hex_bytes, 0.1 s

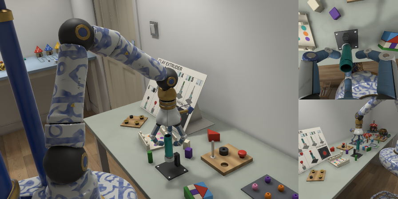R 19 571 893, -4 100 -1, -13 -2 -99, 41, tips 0 -28 132, 24 14 133, -25 15 132. Base. Camera 1494, -4 40 92, 100 9 0

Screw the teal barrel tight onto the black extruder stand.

8097EF7FF7E380A562B65800800800800800800800800800800800800
